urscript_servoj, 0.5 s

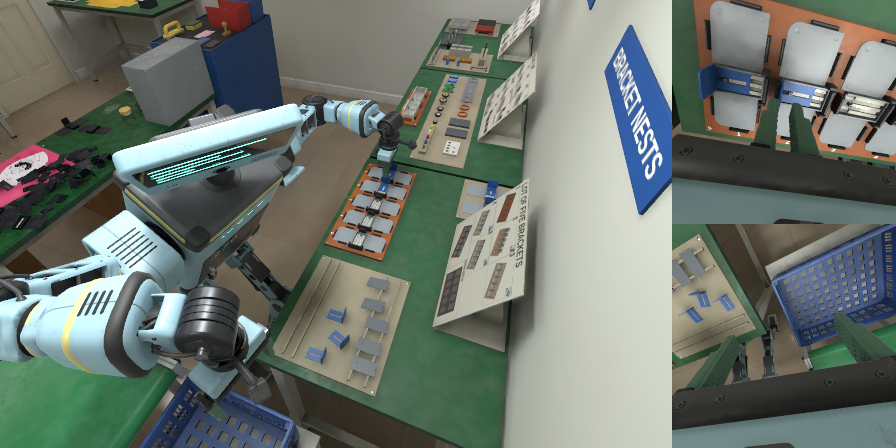R joints 4 136 40 99 131 -88 35, 469 -312 311, 0 0 -100, 0 -100 0, 110. L joints 138 110 -104 113 -95 95 13, 301 587 74, 0 1 -100, 16 -99 -1, 14. Torso joints 365. Base. Camera 729 -397 923, -39 56 -73, 84 54 -3
servoj([0.0712, 2.3772, 0.7064, 1.7237, 2.2811, -1.5415, 0.6050]) # right
rq_move(0) # right
servoj([2.4145, 1.9151, -1.8170, 1.9720, -1.6579, 1.6604, 0.2263]) # left
rq_move(221) # left
set_torso([0.365])
set_base([0.000, 0.000, 0.0000])

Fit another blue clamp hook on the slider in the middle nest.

servoj([0.0682, 2.3766, 0.7050, 1.7264, 2.2797, -1.5378, 0.6058]) # right
servoj([2.4267, 1.7720, -1.7867, 2.1902, -1.5661, 1.6982, 0.3235]) # left
rq_move(189) # left
set_torso([0.367])
